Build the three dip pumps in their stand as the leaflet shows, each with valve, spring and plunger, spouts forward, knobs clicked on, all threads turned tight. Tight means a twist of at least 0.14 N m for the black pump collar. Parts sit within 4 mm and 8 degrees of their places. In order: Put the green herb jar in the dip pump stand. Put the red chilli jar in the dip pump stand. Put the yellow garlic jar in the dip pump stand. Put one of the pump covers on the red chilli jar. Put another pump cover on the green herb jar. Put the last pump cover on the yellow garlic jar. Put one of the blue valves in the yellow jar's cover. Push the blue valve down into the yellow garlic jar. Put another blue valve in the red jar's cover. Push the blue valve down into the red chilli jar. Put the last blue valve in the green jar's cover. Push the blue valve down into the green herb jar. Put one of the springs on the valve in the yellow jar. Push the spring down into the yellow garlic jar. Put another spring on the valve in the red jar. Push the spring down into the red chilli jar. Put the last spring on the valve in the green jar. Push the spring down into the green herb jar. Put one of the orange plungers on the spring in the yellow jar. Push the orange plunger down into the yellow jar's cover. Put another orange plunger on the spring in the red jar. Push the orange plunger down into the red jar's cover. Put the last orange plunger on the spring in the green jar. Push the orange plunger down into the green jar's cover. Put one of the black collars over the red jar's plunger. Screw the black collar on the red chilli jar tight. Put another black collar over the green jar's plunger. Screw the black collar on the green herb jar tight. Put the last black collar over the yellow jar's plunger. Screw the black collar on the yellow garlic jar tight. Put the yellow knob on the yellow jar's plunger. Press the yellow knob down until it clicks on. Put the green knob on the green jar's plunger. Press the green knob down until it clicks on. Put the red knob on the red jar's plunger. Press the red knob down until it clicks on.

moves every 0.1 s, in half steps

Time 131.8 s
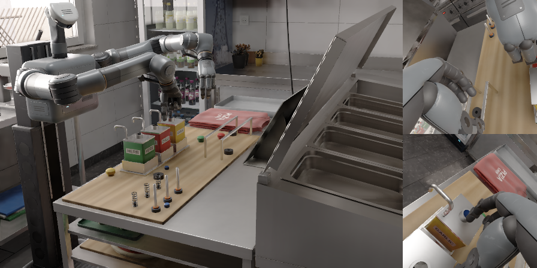C518 R466619678497599489529511595047t517502623i527588623m506544575r487540567e386578616 L500602700499600500486500599036t517479624i526427624m506427624r487460567e450565797

R498508409503500498500t500512485i499489486
R497512398504500500500t500511488i499489491e461510472
R498514395506500499500t500511493i499489496e467508475
R497522398506500499500t500510497i499491499e469512478
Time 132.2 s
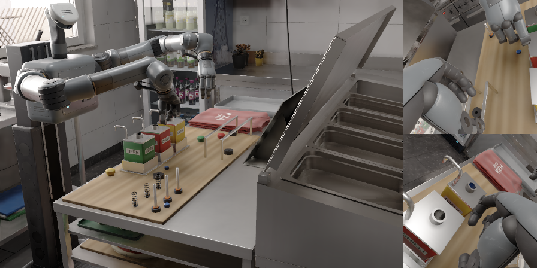C518 R465621657498600493529507596025t517517609i526573609m506544575r487540567e378580610 L500601700499600500486500599036t517479624i526427624m506427624r487460567e450565797

R496536405506500499500t500503499i500498499m500500499r500500499
R499564429505500497500i500498500m500500501r500501500
R500586456503500498500t500501500i500499500m500500501
R500598479504500500500t500503500m500500501
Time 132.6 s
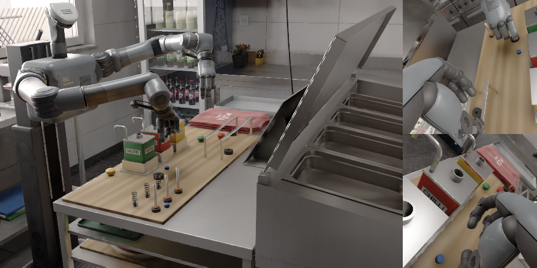C518 R465634641500600498528502596019t517521608i526569609m506544575r487541567e374587607 L500602700499600500486500599036t517479624i526427624m506427624r487460567e450565797

R499596494503500498500t500501500e497540502
R500576500502500499500t501502499i500497499m500500498r500500499e498528504
R501550502t500501500i500499500m500500499r500499500e500518504
R498526501i500499500r500499499
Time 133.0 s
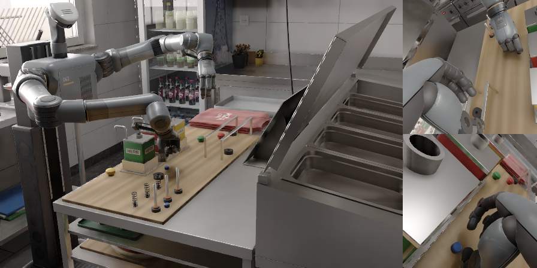C518 R465651640500600500528500596015t518524607i526567609m506544574r487541566e374594608 L500601700499600500486500599036t517479624i526427624m506427624r487460567e450565797

R498508501t500501500i500501500r500499500
Ri500501500
hold
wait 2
R504510500
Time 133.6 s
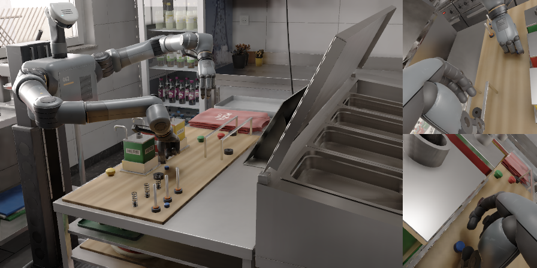C518 R465652640500600500528500596014t517525607i526568609m506544574r487540566e374594608 L500602700499600500486500599036t517479624i526427624m506427624r487460567e450565797

R506522499
R504528500
R502526499
R499522498
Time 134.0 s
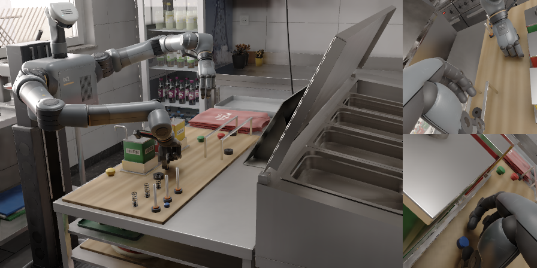C518 R466657640500600500528500596014t517525607i526568609m506544574r487540566e375597609 L500602700499600500486500599036t517479624i526427624m506427624r487460567e450565797

R500516500
R500508500
hold
hold
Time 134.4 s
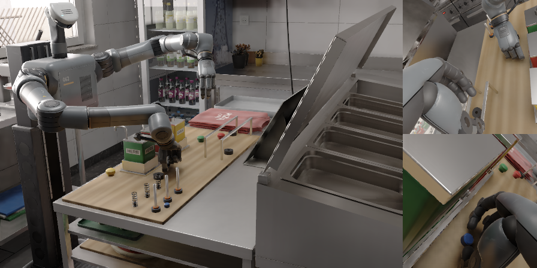C518 R466659640500600500528500596014t517525607i526568609m506544574r487540566e375598610 L500602700499600500486500599036t517479624i526427624m506427624r487460567e450565797

hold
Rt500504500i500495500
hold
Rt500504500
Rt500503500i500495500
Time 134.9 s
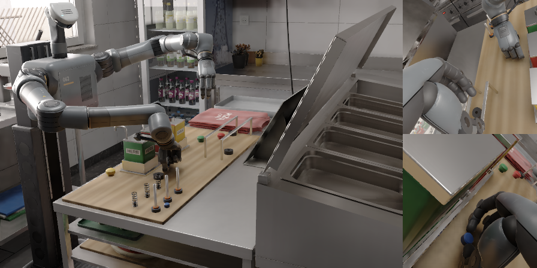C518 R466659640500600500528500596008t518529607i525563609m506544574r487540566e375598610 L500602700499600500486500599036t517479624i526427624m506427624r487460567e450565797

Ri500495500
Rt500502500i500495500
Rt500498500i500499500
Rt500500499i500499499m500500499r500501499
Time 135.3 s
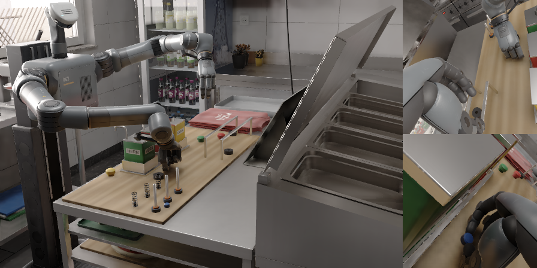C518 R466659640500600500528500596006t517529607i525559609m506544574r487540566e375598610 L500602700499600500486500599036t517479624i526427624m506427624r487460567e450565797

Rt500501499i500498498m500500497r500500497
Rt501503499
Ri500498499m500500497r500500497
Rt500503500i500498500m500500497r500500497
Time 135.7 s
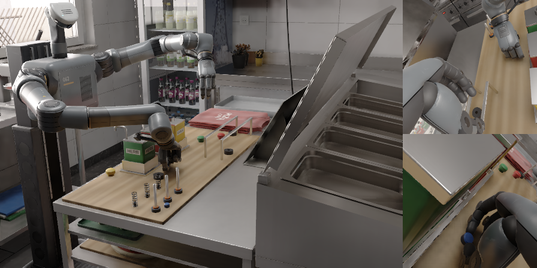C518 R466659640500600500528500596005t518530607i525559608m506544571r487540563e375598610 L500602700499600500486500599036t517479624i526427624m506427624r487460567e450565797

Rm500500497
Ri500497499m500500497r500501498
Rr500501498
R500494500t501503499i500496499
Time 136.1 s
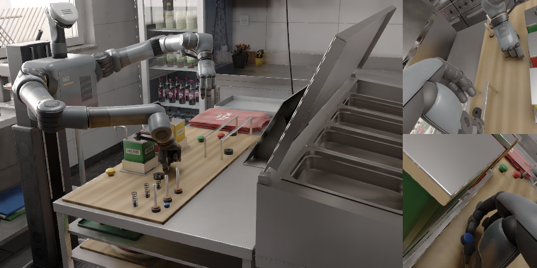C518 R466659640500600500528500596004t517530607i525558608m506544568r487541560e375598610 L500602700499600500486500599036t517479624i526427624m506427624r487460567e450565797

R500482500
R498464504
R495444507
R495426512e491462489
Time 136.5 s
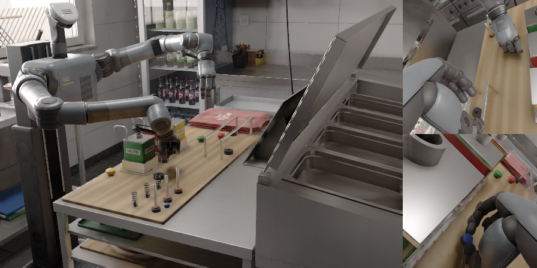C518 R465650641500600500529500596004t517530608i525558609m506544568r487541560e374595609 L500602700499600500486500599036t517479624i526427624m506427624r487460567e450565797

R494412517
R491406521
R490404522
R487406526
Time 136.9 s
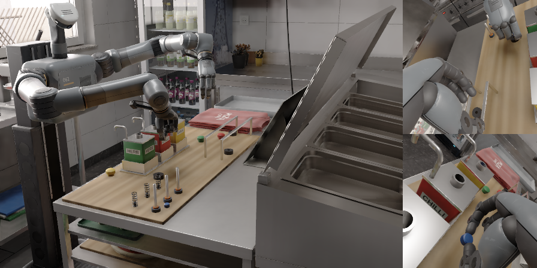C518 R463629646500600500529500596004t517530608i525558609m506544568r487541560e373586607 L500601700499600500486500599036t517479624i526427624m506427624r487460567e450565797

R486410536e499460498
R479426551e496462498
R472450571
R468476581499500503500
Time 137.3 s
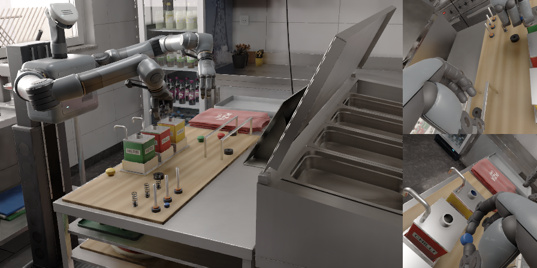C518 R458615658500600499529501596004t517530608i525558609m506544568r487541560e372579606 L500601700499600500486500599036t517479624i526427624m506427624r487460567e450565797

R468500581
R477520560
R488534528
R499530505
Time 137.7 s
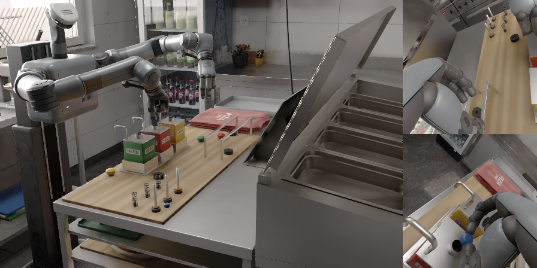C518 R454620669499600499529501596004t517530608i525558609m506544568r487541560e372580606 L500602700499600500486500599036t517479624i526427624m506427624r487460567e450565797

hold
R499504498
hold
hold
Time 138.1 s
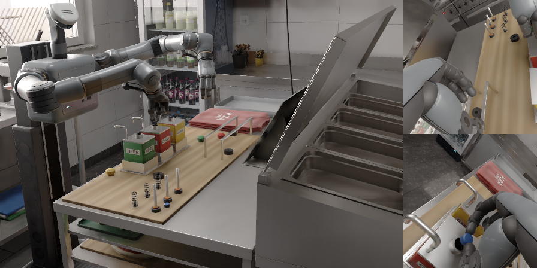C518 R454621668499600499529501596004t517530608i525558609m506544568r487541560e372581606 L500602700499600500486500599036t517479624i526427624m506427624r487460567e450565797

R500506500499502498500
R499512498498502497500
R499514498
R499512498499500498500
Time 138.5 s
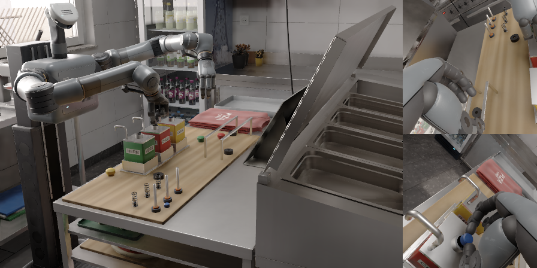C518 R454623668500600498530502596004t517530608i525558609m506544568r487541560e371582605 L500602700499600500486500599036t517479624i526427624m506427624r487460567e450565797

R500510500
R500506500
R500504500
R500504500
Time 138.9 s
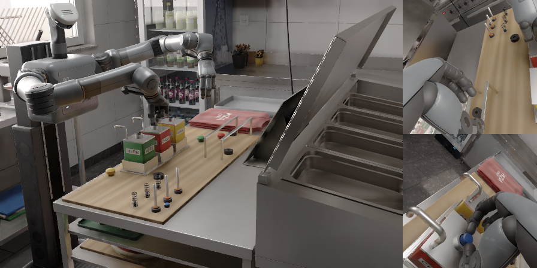C518 R454625668501600498530502596004t517530608i525558609m506544568r487541560e371582605 L500602700499600500486500599036t517479624i526427624m506427624r487460567e450565797

R500504500
R498504501
hold
R500502500
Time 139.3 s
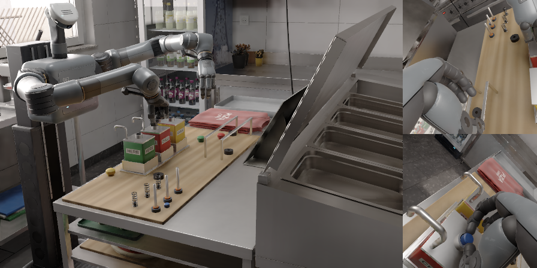C518 R454625668501600498530502596004t517530607i525558609m506544568r487541560e370583605 L500602700499600500486500599036t517479624i526427624m506427624r487460567e450565797

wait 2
Rt501502499i500498499
Rt500501500i500499500
Rt500499500i500501500
Rt500499500
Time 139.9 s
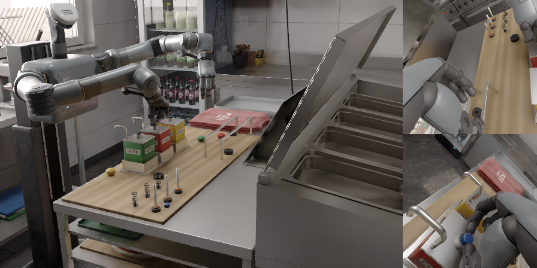C518 R454625668501600498530502596005t517529607i525559609m506544568r487541560e371583605 L500602700499600500486500599036t517479624i526427624m506427624r487460567e450565797

Rt500498500i500502500
Rt500497500i500503500
Rt500494501i501508500m500500501r500500501
Rt500489501i501515499m500500504r500499504
Rt500486503i502522499m500500505r500499505
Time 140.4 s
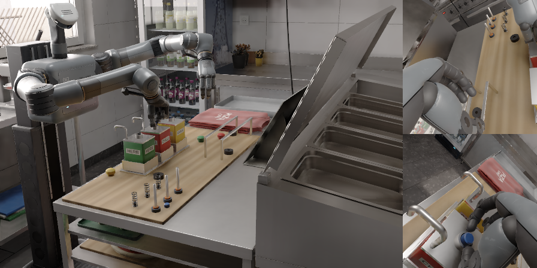C518 R454626668501600498530502596016t517523608i526567609m506544569r487541561e371583605 L500602700499600500486500599036t517479624i526427624m506427624r487460567e450565797

Rt500484510i501519507m500500505r500499505
Rt500485514i501516516m500500504r500500503
Rt500484512i501514515r500500502
Rt500485506i500507508
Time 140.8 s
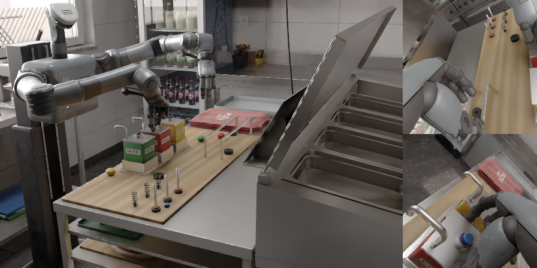C518 R454625668501600498530502596047t516504622i528592623m506544574r487540566e371583605 L500602700499600500486500599036t517479624i526427624m506427624r487460567e450565797

Rt500490502i500506502
Rt500496500
hold
hold
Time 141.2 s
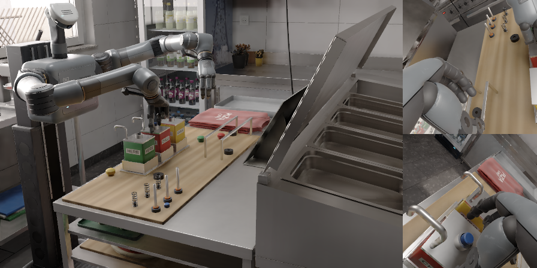C518 R454626668501600498530502596059t516495623i528598625m506544575r487540566e371583605 L500602700499600500486500599036t517479624i526427624m506427624r487460567e450565797

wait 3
R500498500
R498488501
R498476501e500486500
R500468500e503480501
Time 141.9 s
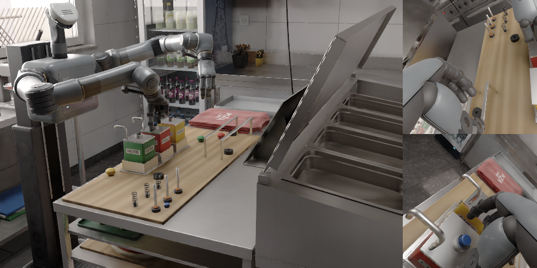C518 R454623668501600498530502596059t516495623i528598625m506544575r487540566e371582605 L500601700499600500486500599036t517479624i526427624m506427624r487460567e450565797

R499466498
R498472492
R497476483497500502500
R494484473494500501500
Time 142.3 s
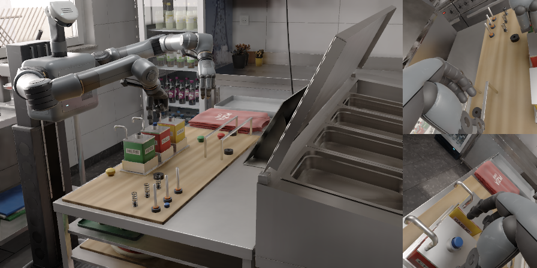C518 R454617666500600497530503595059t516495623i528598625m506544575r487540566e370578605 L500602700499600500486500599036t517479624i526427624m506427624r487460567e450564797

R493494467492500502500
R493500467493500504500
R493500467493500504500
R494500469493500504500
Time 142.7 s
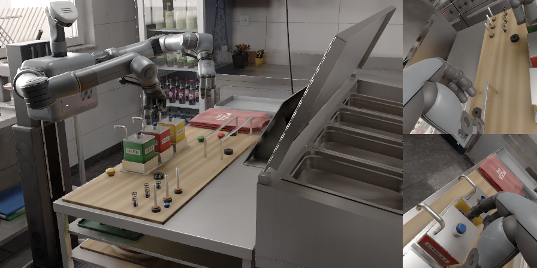C518 R452616659498600492529508595059t516495623i528598625m506544575r487540566e368577604 L500602700499600500486500599036t517479624i526427624m506427624r487460567e450564797

R496498472493500504500
R496498486
R498500497
R500500500
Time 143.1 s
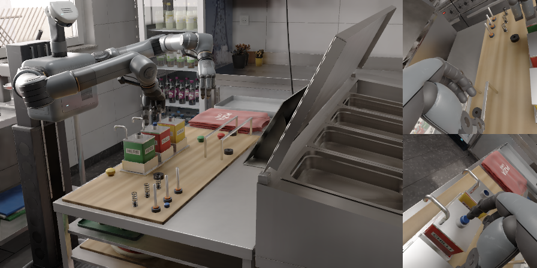C518 R451616655497599489529512595059t516495623i528598625m506544575r487540566e368576604 L500602700499600500486500599036t517479624i526427624m506427624r487460567e450564797

hold
R500500500
R499506498
R501512497
R501514497
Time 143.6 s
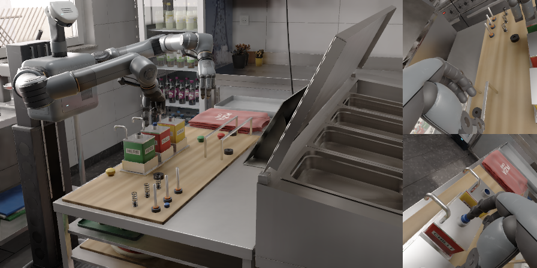C518 R452617655497599489529512595059t516495623i528598625m506544575r487540566e368577604 L500602700499600500486500599036t517479624i526427624m506427624r487460567e450564797

R499514498
R498514497
R497518495
R499522494
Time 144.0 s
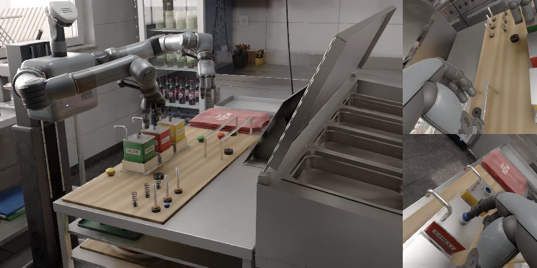C518 R452619655497599490530510595060t516495623i528600624m506544575r487540566e367578604 L500601700500600500486500599036t517479624i526427624m506427624r487460567e450564797

R499526494i500497501
hold
Ri499493501
Ri499492502
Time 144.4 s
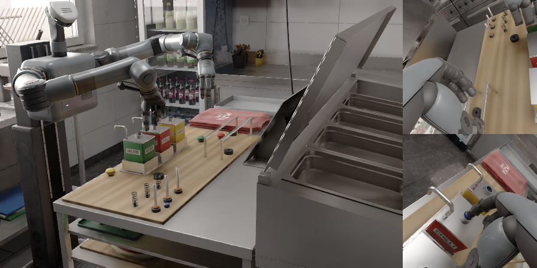C518 R451620654498600491529509595061t516495623i529602624m506544575r487540566e367579603 L500601700499600500486500599036t517479624i526427624m506427624r487460567e450564797

hold
R498516497i499491502
R498520497i499491502
R498524497i499490502
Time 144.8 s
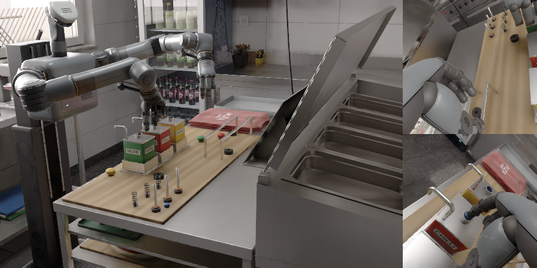C518 R451621654498600491530509595061t516495623i529601624m506544575r487540566e366579603 L500601700499600500486500599036t517479624i526427624m506427624r487460567e450564797

R500526496
R500526496i499490502
R500526496i499490501
R500526496i499489501
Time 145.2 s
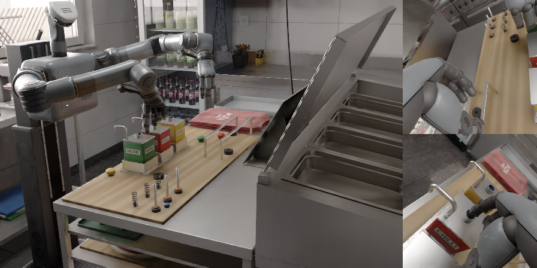C518 R452623655498600491529509595060t516495623i528599625m506544575r487540566e367580603 L500601700500600500486500599036t517479624i526427624m506427624r487460567e450564797

R500528496
R499528494i499489502
R499526494
R499526494
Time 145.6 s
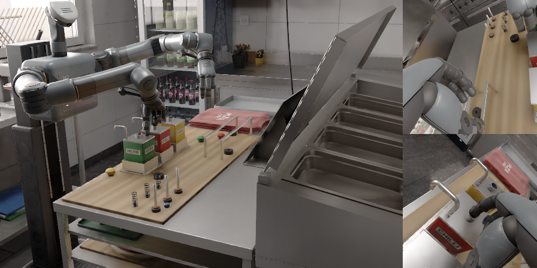C518 R452625655498600491529509595060t516495623i528598625m506544575r487540566e367581603 L500601700500600500486500599036t517479624i526427624m506427624r487460567e450564797

hold
Ri499489502
hold
hold
